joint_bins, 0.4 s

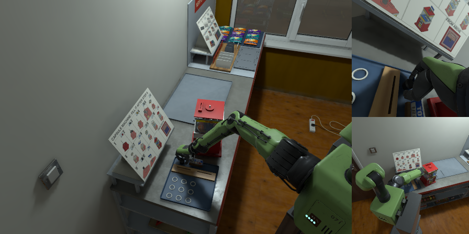R joints -50 59 58 -12 118, 81 -708 27, 2 -2 -100, 30 -95 3, 20, tips 15 22 124, 15 71 125, 6 43 74, -10 40 66. Torso joints 844. Base. Camera 622 33 1210, -42 -61 -67, -82 58 -2

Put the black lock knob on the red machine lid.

128 128 128 128 128 33 128 131 128 127 124 128 128 128 128 128 128 128 128 128 128 128
